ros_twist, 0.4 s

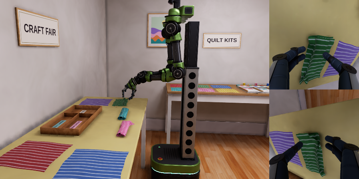R 480 -76 883, 40 0 -92, -92 4 -40, 60, tips 0 -39 145, 12 37 146, -12 38 147. L 480 146 878, 37 2 -93, 91 19 37, 46, tips 0 32 145, 12 -31 146, -12 -31 146. Base. Camera 250 2167 1326, 8 -98 -18, -100 -8 1

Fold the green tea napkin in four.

right_twist: {linear: {x: 0.026, y: -0.096, z: 0.020}, angular: {x: 0.05, y: 0.13, z: -0.11}}
right_gripper: {position: 0.060}
right_thumb: {thumb_x: 0.000, thumb_y: 0.000, thumb_z: 0.000}
right_index: {index_x: 0.000, index_y: 0.000, index_z: 0.000}
right_middle: {middle_x: 0.000, middle_y: 0.000, middle_z: 0.000}
left_twist: {linear: {x: 0.030, y: -0.027, z: -0.005}, angular: {x: -0.20, y: 0.22, z: 0.61}}
left_gripper: {position: 0.046}
left_thumb: {thumb_x: 0.000, thumb_y: 0.000, thumb_z: 0.000}
left_index: {index_x: 0.000, index_y: 0.000, index_z: 0.000}
left_middle: {middle_x: 0.000, middle_y: 0.000, middle_z: 0.000}
cmd_vel: {linear: {x: 0.000, y: 0.000}, angular: {z: 0.000}}
